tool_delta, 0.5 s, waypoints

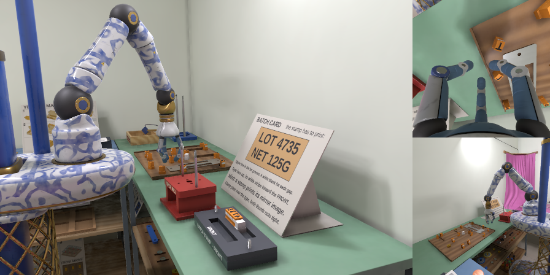R -161 337 1374, 0 100 -1, 53 1 85, 35, tips 0 -25 147, 22 13 147, -22 13 147. Base. Camera 422, -1 18 98, 100 3 0

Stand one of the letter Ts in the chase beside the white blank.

R550506509500501472501t500500500i499499500m500500500 B500500500
